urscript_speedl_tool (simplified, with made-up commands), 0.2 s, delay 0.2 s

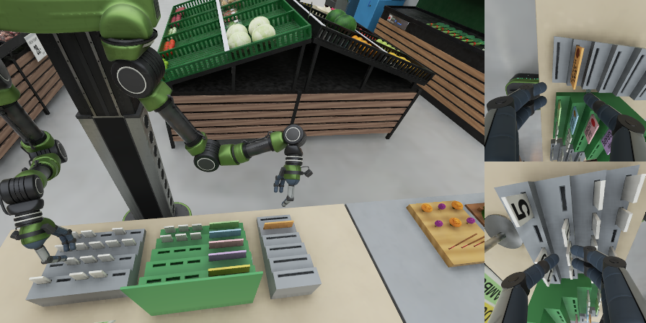R -527 755 292, 28 95 -12, -8 15 99, 18, tips 0 -18 145, 12 17 147, -12 17 147. L 189 713 506, -15 97 -19, 14 -17 -98, 56, tips 0 37 145, 12 -36 147, -12 -35 146. Base. Camera 1730, 4 72 69, 100 -5 0

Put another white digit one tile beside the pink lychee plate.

right: speedl(in_tool([0.005, 0.000, 0.012, 0.00, 0.00, 0.00]), a=5)
right: rq_move(219)
right: set_thumb([0.000, 0.000, 0.000])
right: set_index([0.000, 0.000, 0.000])
right: set_middle([0.000, 0.000, 0.000])
left: speedl(in_tool([0.002, 0.000, 0.001, 0.00, 0.00, 0.00]), a=5)
left: rq_move(142)
left: set_thumb([0.000, 0.000, 0.000])
left: set_index([0.000, 0.000, 0.000])
left: set_middle([0.000, 0.000, 0.000])
set_base([0.000, 0.000, 0.00])
